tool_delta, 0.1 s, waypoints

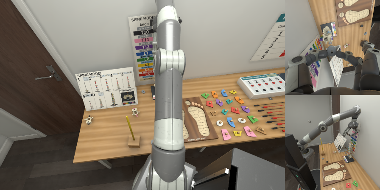R 77 433 719, -2 100 -9, -16 -9 -98, 21, tips 0 -25 158, 30 95 177, 0 19 160, -30 95 176. Base. Camera 858, -6 77 63, 100 8 0

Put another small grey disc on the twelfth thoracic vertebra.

R503498535498499493486t500503498i500500500m500495498r500500500 B500500500
